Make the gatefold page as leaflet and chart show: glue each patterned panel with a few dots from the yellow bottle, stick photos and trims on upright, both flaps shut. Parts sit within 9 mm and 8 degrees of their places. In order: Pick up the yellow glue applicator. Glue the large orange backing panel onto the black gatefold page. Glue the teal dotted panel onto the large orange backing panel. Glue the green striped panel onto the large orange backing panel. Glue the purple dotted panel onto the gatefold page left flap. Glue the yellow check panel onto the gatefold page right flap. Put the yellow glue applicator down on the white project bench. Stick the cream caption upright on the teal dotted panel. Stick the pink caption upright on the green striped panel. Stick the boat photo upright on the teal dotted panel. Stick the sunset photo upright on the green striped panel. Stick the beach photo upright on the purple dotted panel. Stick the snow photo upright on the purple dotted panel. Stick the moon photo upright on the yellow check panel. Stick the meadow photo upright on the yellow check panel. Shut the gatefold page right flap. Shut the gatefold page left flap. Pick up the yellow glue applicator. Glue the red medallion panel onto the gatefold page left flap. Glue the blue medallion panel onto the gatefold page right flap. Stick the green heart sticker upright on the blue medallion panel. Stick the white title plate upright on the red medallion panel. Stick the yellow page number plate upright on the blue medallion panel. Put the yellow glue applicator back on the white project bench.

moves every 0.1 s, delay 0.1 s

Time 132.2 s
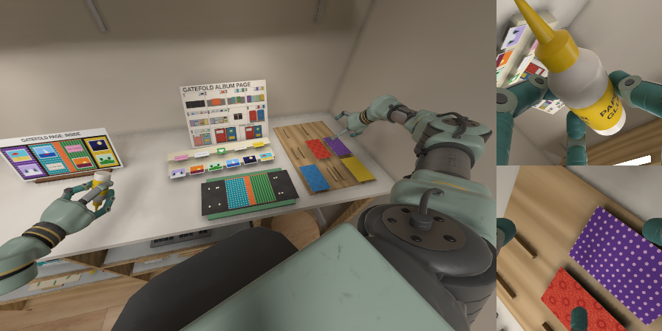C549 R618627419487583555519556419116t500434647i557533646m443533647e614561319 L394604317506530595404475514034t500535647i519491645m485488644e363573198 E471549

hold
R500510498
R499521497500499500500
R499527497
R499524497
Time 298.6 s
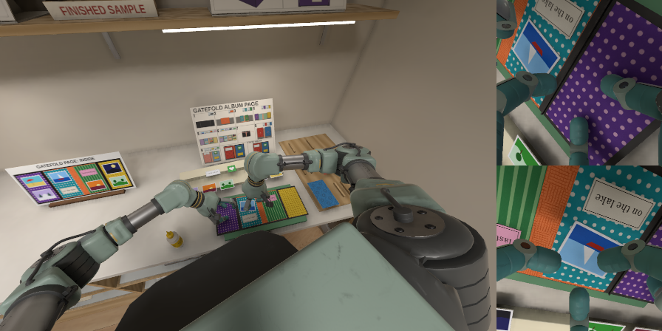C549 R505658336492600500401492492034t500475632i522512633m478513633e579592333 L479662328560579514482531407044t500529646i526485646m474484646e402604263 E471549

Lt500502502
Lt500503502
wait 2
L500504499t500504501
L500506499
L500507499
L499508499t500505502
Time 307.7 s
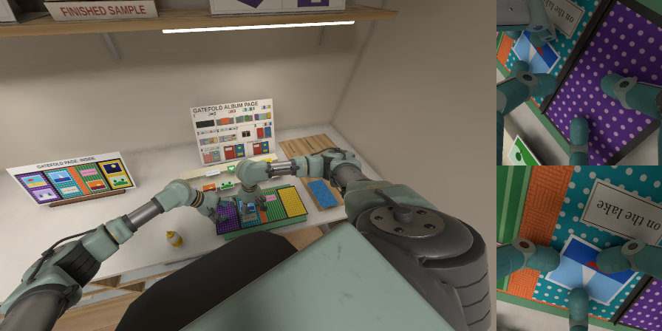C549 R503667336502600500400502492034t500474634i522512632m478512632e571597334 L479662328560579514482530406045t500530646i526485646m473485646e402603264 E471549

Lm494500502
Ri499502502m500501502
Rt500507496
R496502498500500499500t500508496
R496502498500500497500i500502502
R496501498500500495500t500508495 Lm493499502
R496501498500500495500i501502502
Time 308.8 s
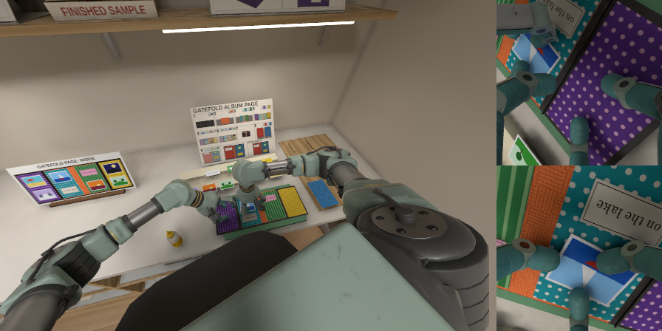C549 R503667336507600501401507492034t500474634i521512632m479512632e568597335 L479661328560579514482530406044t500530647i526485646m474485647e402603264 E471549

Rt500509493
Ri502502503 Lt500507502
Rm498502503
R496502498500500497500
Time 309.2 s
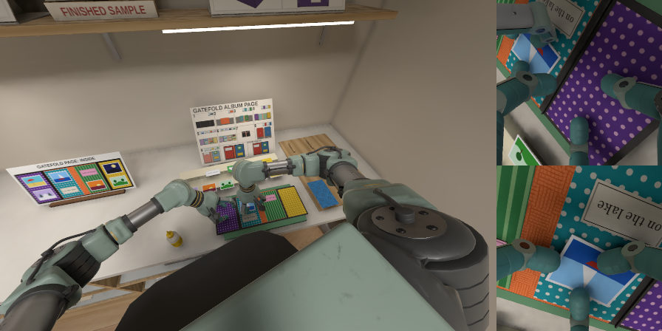C549 R503667336507600501401507492034t500474633i521513632m479513632e568597335 L479661329560579514482531406044t500530646i526485646m474485647e402603264 E471549

R496502498500500495500t500509494
R496502498500500495500i503502503
hold
Rt500509494
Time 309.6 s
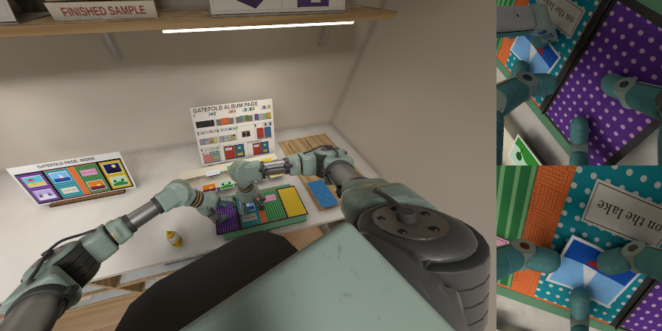C549 R503667336512599501401512492034t500475632i521513632m479513632e565596336 L479662329560579514482531407044t500530646i526485646m474485647e402604264 E471549

hold
hold
R496500499499500502500i504502503m497501503
R496498499499500505500
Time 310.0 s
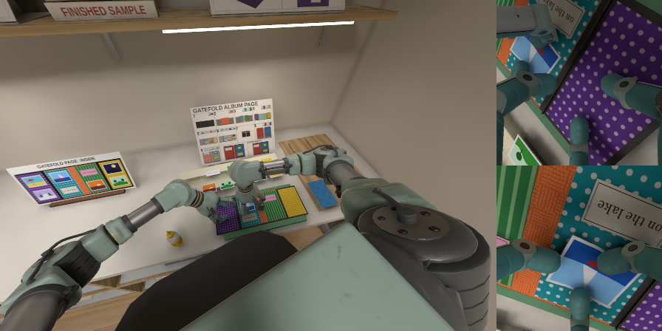C549 R503667336511599501401511492034t500475632i521513633m479513633e565596336 L479661329560579514482531407044t500530646i526485646m474485647e402604264 E471549

R496496499499500509500 Lm493499501
R496495499499500510500t500509495
R496494499499500511500i502500501
R495493499499499511500i499499499m501499499 Lm493498502
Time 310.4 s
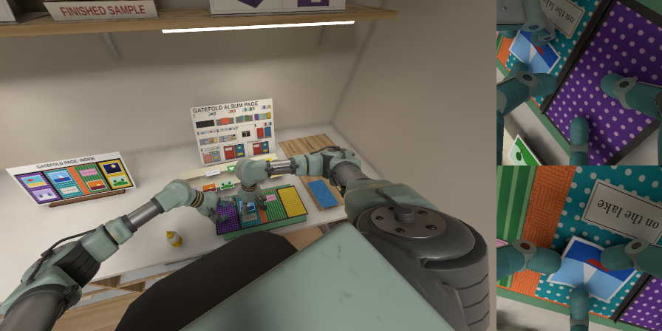C549 R503666336500600500400500492038t500475632i524514635m476514635e572596334 L479661328560579514482530406044t500530646i526485646m474485646e402603264 E471549

R495493499499500512500i498498498m502499498 Lt500507502
R494494499499500512500
R494496499t500508497i498499498
hold
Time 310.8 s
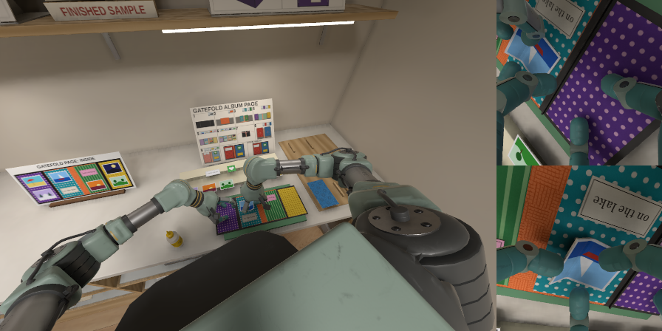C549 R502663336487599499401487492031t500480628i523513633m478513633e578596332 L479662329560579514482531407044t500530646i526485646m474485646e402604264 E471549

Rt500503501m500500499
Rt500498504
Rt500495504
Rt500493506 Lm493499502
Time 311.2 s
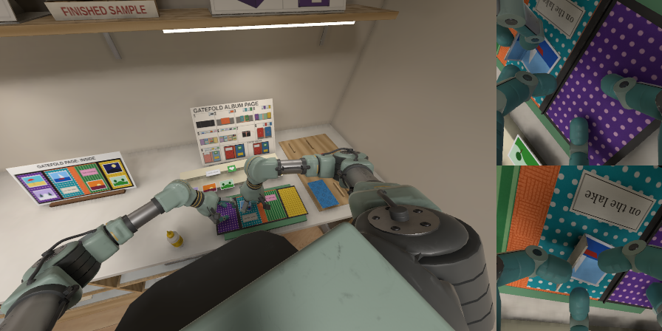C549 R501663336487599499401487492028t500484627i522513632m478513632e579596332 L479662329560578514482531406044t500530646i526485646m474485646e403604264 E471549

R500501500t500492507
R499501500500500502500t500492507
R498500499499500506500t500492507
R497498499499500512500t500495505
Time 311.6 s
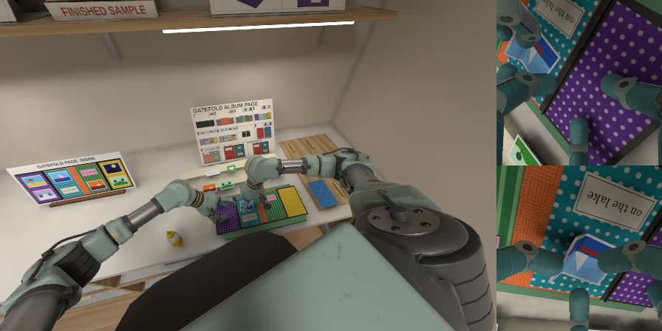C549 R502663336485599499401485492036t500473634i522513632m478513632e580596331 L479662329560579514482531407044t500530646i526485646m474485646e402604264 E471549

R496496499498499517500
R495494499499499519500t500503500
R495494499499500520500t500506498
R494495499499500520500t500509497
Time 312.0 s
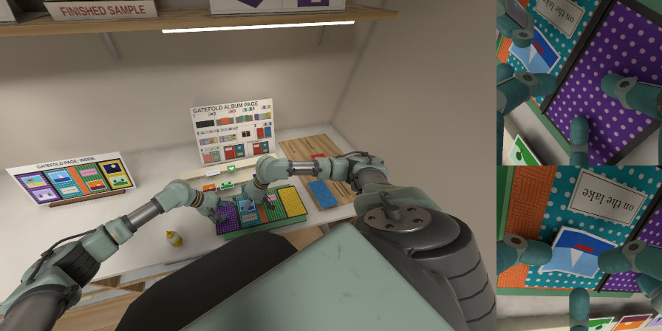C549 R501661336465594497407465492040t500466637i522513632m478513632e589596326 L479662328560579514482531406045t500530646i526485646m474485646e402604264 E471549

R494497499498500518500t500511496 Lt500507503
R493498499499500514500t500512495
Rt500513496
Rt500507498
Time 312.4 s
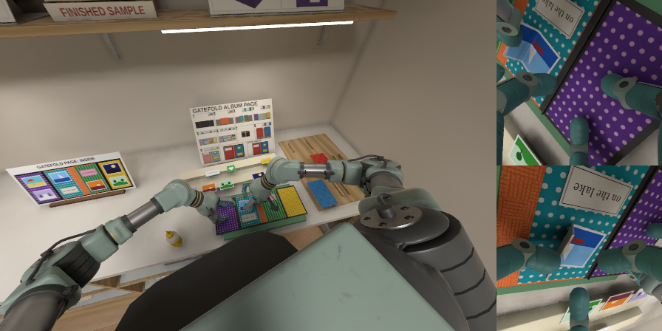C549 R499660336450586496414450493032t500479630i522513632m478513632e595595322 L478662329560579514482531407044t500529646i526485646m473485647e402604264 E471549

Rt500502500
Rt500499501 Lm493499502
R500499499500500501500t500497502
Rt500495503
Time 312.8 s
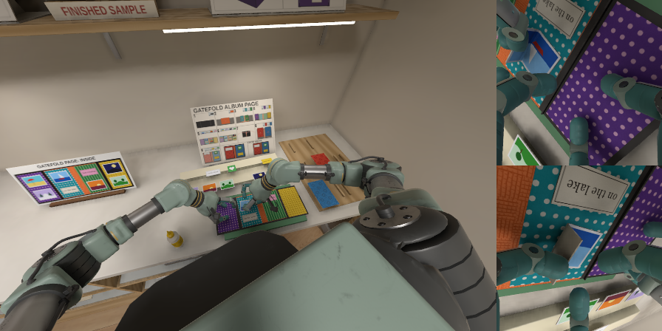C549 R499660336449586496414449493030t500481630i522513632m478513632e596595321 L479662328560579514482530406044t500530646i526485646m474485647e403604264 E471549

Rt500495503
Rt500494503
R499501499499500504500t500494503
R499501499499500507500t500493504
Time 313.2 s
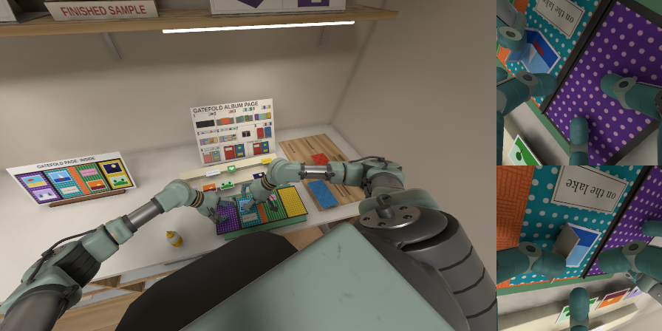C549 R499660336448585496415448493032t500478630i522513632m478513632e596595321 L479662328560579514482531406044t500530646i526485646m474485647e403604264 E471549

R499502499499500509500t500493504
R499502500499500509500
Rt500493505
R500502500500500503500t500492505
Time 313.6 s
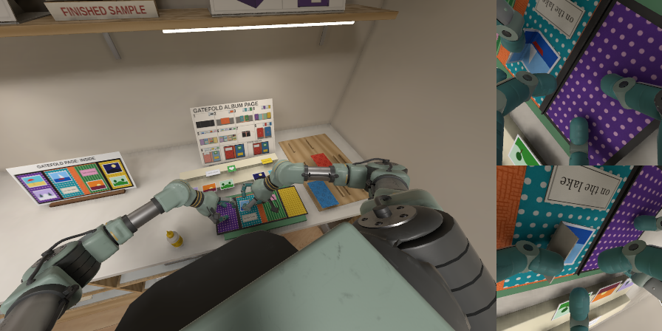C549 R498660336439579494421439494033t500477631i522513632m478513632e599595319 L479662329560579514482531407044t500529646i526485646m474485647e403604264 E471549

hold
Rt500492505
Rt500492505 Lt500508502
Rt500492505 L500509498
hold
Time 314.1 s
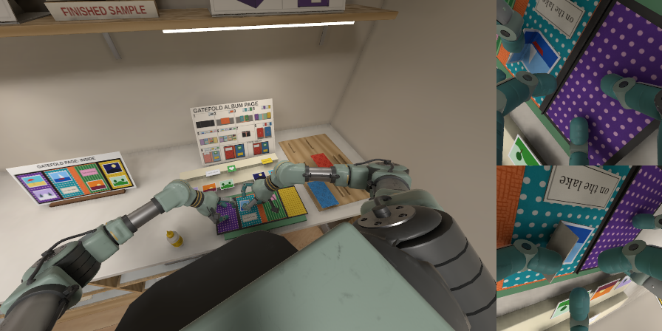C549 R498660336439579495422438493034t500476632i522513632m478513632e599595319 L479662329560579514482531407044t500530646i526485646m474485647e403604264 E471549

R500502499500500499500
R499503499500500495500t500492504 Lm493499502
R499503499501500490500
R498504499501500487500
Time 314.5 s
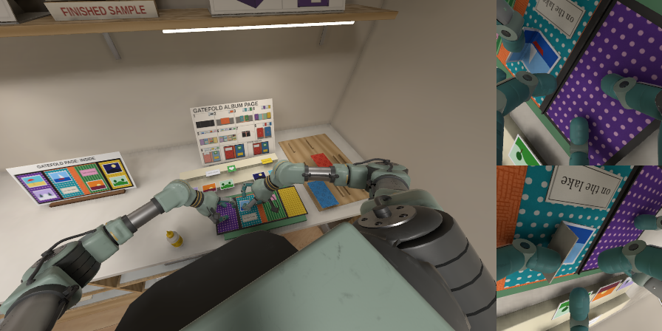C549 R498660336445583495417444493035t500474633i522513632m478513632e598595320 L479662329560579514482531407044t500530646i526485646m474485647e402604264 E471549

R498505499501500486500t500494504
R498507499501500486500
R498507499501499487500
R499508499501500487500t500496503
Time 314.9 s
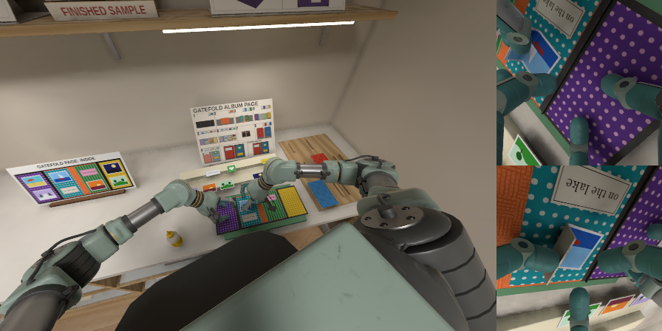C549 R499661336458591496410458493035t500473632i522513632m478513632e591596324 L479662329560579515482531407044t500530646i526485646m474485647e402604264 E471549

R499507499501500488500
R499507499501500490500
R499505499501500493500
R498504499t500498503
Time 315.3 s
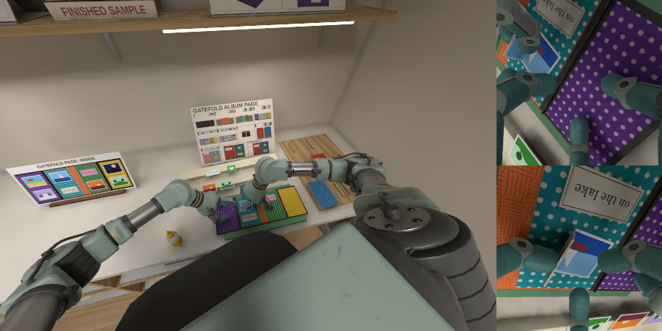C549 R500663336470595498405470492037t500472632i522513632m478513632e586597328 L479662329560579515482531407044t500530646i526485646m474485647e402604264 E471549

hold
Rt500501502
Rt500502502
Rt500502502
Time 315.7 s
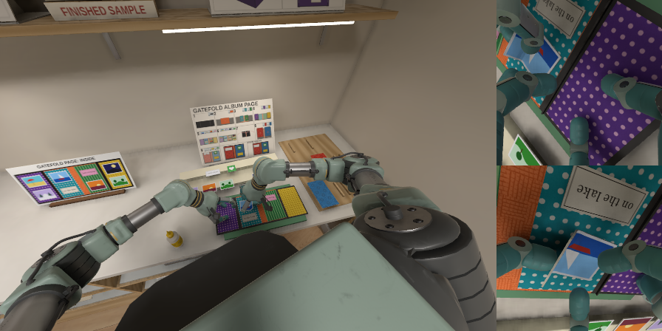C549 R499663336471596498405471492036t500472633i522513632m478513632e585597328 L479662329560579514482531407044t500530646i526485646m474485647e402604264 E471549

Rt500502501
Rt500501501
Rt500499500i498499500m502499500
R500502499499500497500t500501499i497498499m503498499
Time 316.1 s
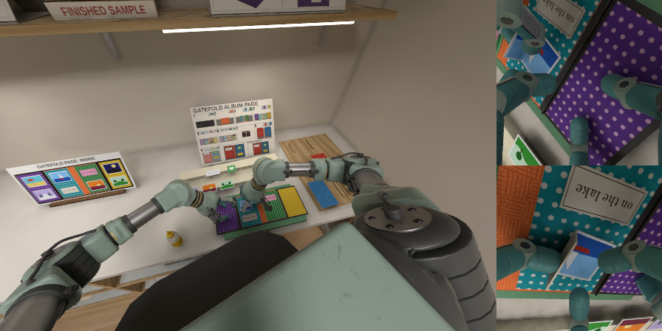C549 R499664336471596498405471492034t500474632i521512632m479512632e585597328 L479661328560579514482531406044t500530646i526485646m474485647e402604264 E471549

R501502499500500495500t500504498i494497497m506496497
R501502499500500493500t500507497i492495495m508495495
R501501499501500493500t500505498i494497497m506497497
R502501499501500492500t500504498i495497497m505498497
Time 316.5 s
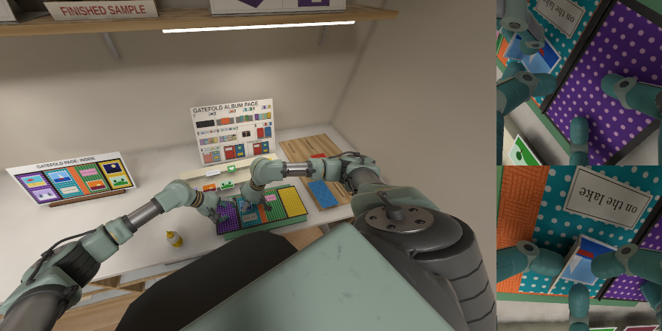C549 R500665336479598498403479492019t500480630i514508628m486508628e582597329 L479661328560579514482531406044t500530646i526485646m474485647e403604264 E471549

R502501499501500492500t500501500i499500500m501500500 Lt500507503
R502501499500500492500t500501500i499499500m501499500
R502500499500500493500t500499501i501501501m499500501
R502500500t500501500i500499500m501499500
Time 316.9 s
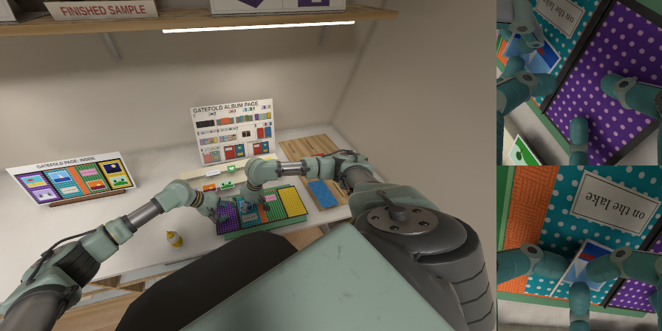C549 R501665336488599499401488492017t500480630i513508628m487508628e578597331 L479661328560579514482531406044t500529646i526485646m474485647e403604264 E471549

R503500500t500499500i501500500m499500500 Lt500507502
R504499500t500501499i499499499m501500499
R504499500t500499500i501501500m499501500
R503500500t500501499i499500499m501500499
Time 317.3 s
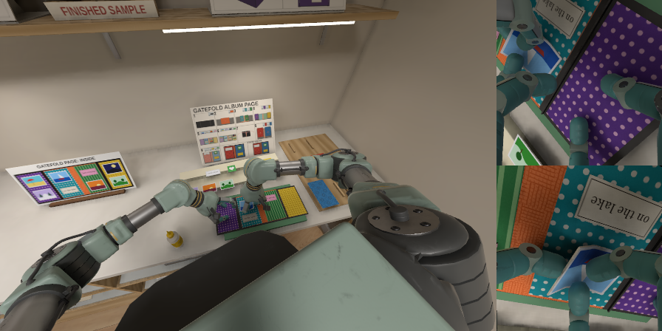C549 R502665336489599499401489492017t500480630i513507628m487508628e578597331 L479661328560579514482531406044t500529646i526485646m474485647e403604264 E471549

R503500500t500501499m501499499
Rt500507498i494497498m506496498
Rt500506499
Rt500506499i495497499 Lt500508502m492499501
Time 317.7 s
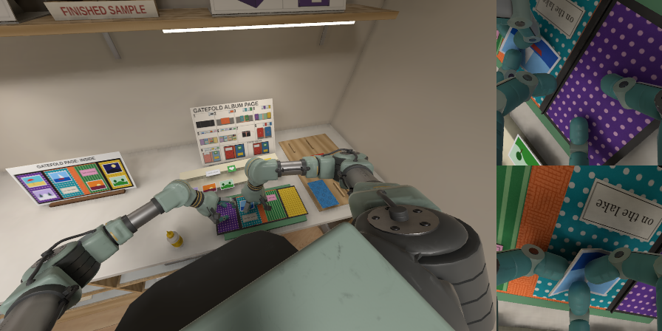C549 R503665336489599499401489492007t500485628i508505626m492505626e579596331 L479661328560579514482531407044t500530646i526485646m474485647e403604264 E471549

Rt500504500i496497500m504498500
Rt500504500m503498500
Rt500504499i496497499m504497499
Rt500505499i495497498m505497498
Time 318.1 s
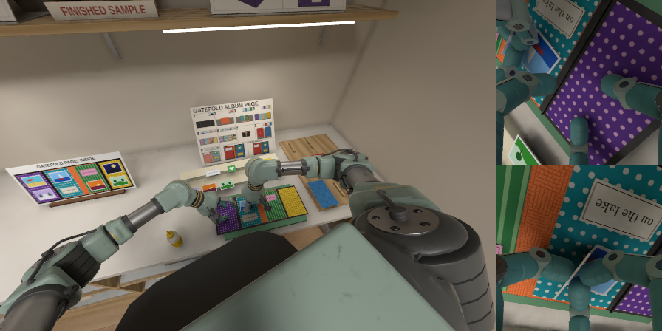C549 R503665336489599499401489492004t500487629i508505628m492505628e579597331 L479662328560578514482531406044t500530646i526485646m473484646e403604264 E471549

Rt500505498i495496497
Rt500505498i494496497m506496497 Lm493500502
Rt500505498m506495496
Rt500506498
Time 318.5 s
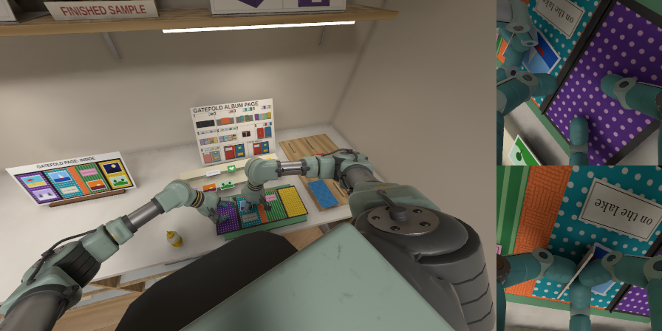C549 R503665336489599499401489492002t500489630i506505629m493505629e579597331 L479662328560578514482531407044t500530646i526485646m474485646e403604264 E471549

Rm507495495 L500508498t500501502i497502500m499502501
Rt500506497i494495496 L500503498t500490501i490506500m509506501
Rm508494494 L500496498m510506500
Ri493495496 L501490498t500488500i490506500m511507500
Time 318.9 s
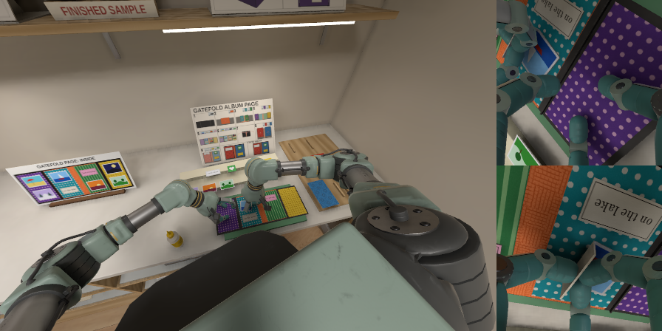C549 R503665336489599499401489492001t500490630i506505629m494505630e579596331 L479662328560579514482530406030t500522647i519489647m479488647e403603264 E471549

L503484497501499500500t500495498i494503498m506504497
L506487491501494499500t500486494i484509492m516510491
L511492486501488498500t500498500i498501500m502502500
Rt500506497i493495495m507495495 L515498482501484497500t500496499i495503498m506503498
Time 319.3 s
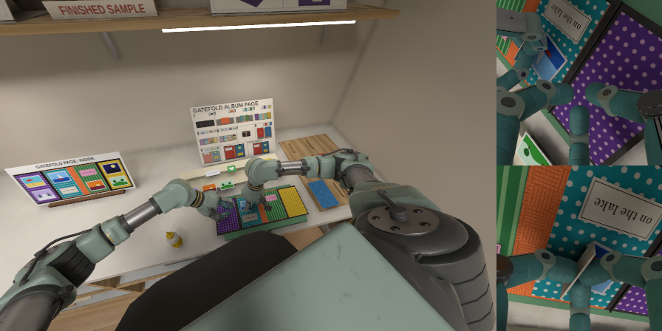C549 R503665336489599499401489492001t500490631i506505630m494504630e579596330 L482658325559578521491532406006t500512644i509495644m491495643e400603262 E471549

L517500482501483497500t500492496i490506494m511506494
R501500499500500499500 L518502482501483498500t500500501i500500501m500499501
Rt500506496 L518502483502483498500t500497499i496502498m503502498
Rm508494494 L518502484502483497500t500506503i507496504m493496504
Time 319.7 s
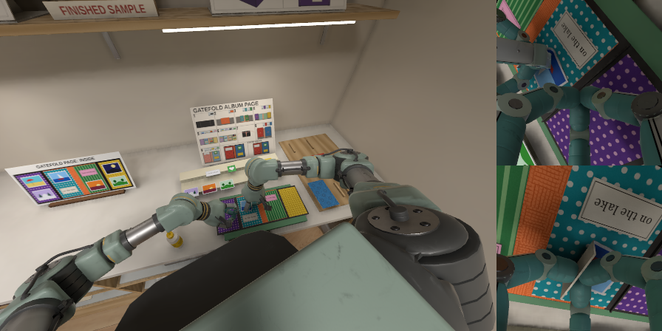C549 R503665336490599499401490492000t500491631i506505630m494505630e579596331 L488658320556576532510533406002t500510644i507496643m493496643e401610255 E471549

L519501486502483497500
Rm508494495 L521501490501484498500
L523501494501485498500t500502501
L523500498501486498500i501499501m499499501
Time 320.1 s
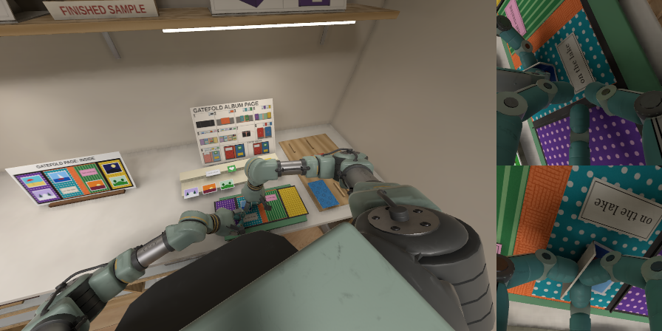C549 R503665336490599499401490492000t500491631i506505630m494505630e579596331 L496659317550574546532534411014t500515646i513493646m487493646e409620249 E471549

L523501500502487499500
L523501501502488499500
L523501502502488499500
L520501504501491499500
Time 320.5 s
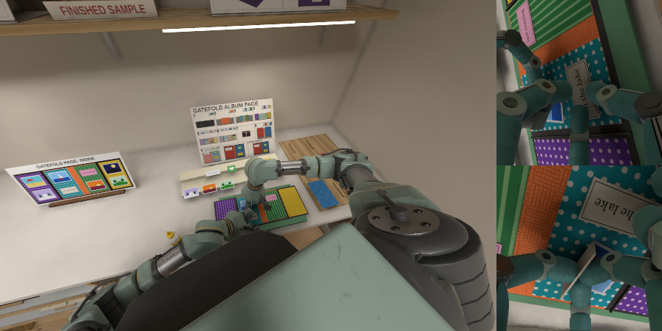C549 R503665336490599499401490492000t500491631i506505630m494505630e579596331 L504660318543572554545535418015t500515646i513492647m487492647e421628245 E471549

L516501506501494500500
L512501509
L510501510
L506503508
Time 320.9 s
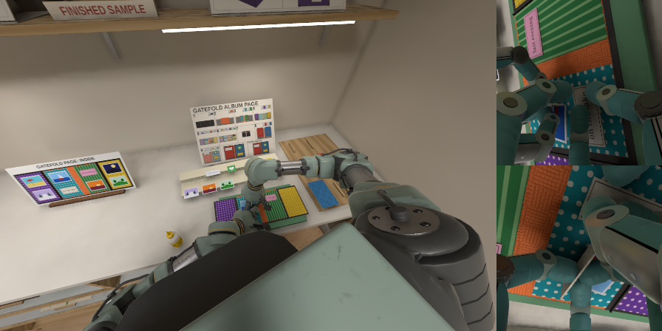C549 R503665336490599499401490492000t500491631i506505630m494505630e578596331 L508661321541572556548535420015t500515646i513492647m487492647e428630247 E471549

L504505505
L501506501
Rt500507495m507494495 L501504500
L500502499
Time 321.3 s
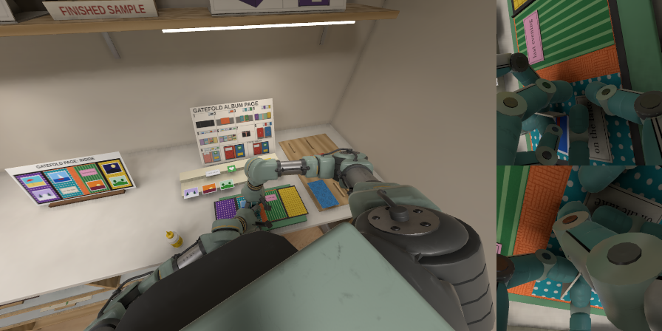C549 R503665336490599499401490492000t500491631i506505630m494505631e579596331 L509662323541572556548535420014t500514646i513492647m488492646e430630247 E471549

hold
hold
Rt500511492i488492490m512492491 L500503499t500501501
Rt500513490i485490486m515490487 L500504499t500502501m498501501
Ri484489486 L499505499
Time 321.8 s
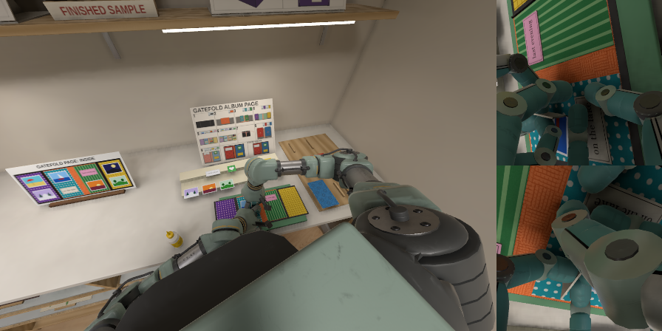C549 R503665336490599499401490492000t500491631i506505630m494505631e579596331 L509663323541572556548535420013t500513646i513492647m489492646e430630247 E471549

Rt500513489m515489486 L499506499m497502501
L499507499t500504502m496502501
R500499499t500514489
Lt500505503m495502502
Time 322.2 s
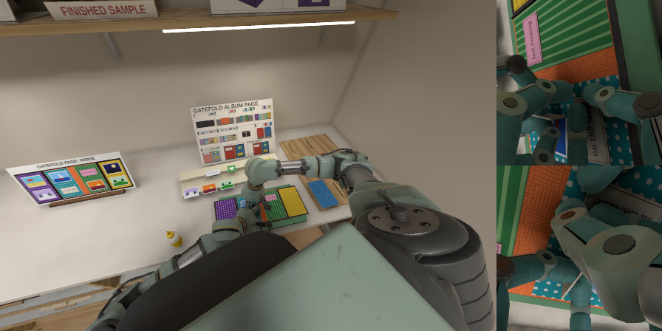C549 R503665336490599499401490492000t500491631i505505630m494505631e578596331 L510663323542571557548535420012t500512645i513492647m489491646e430631247 E471549

R500498499 Lt500506503m494502502
R500497499i484489485m516489485 Lm494503502
Lt500507503m493503502
R500497499
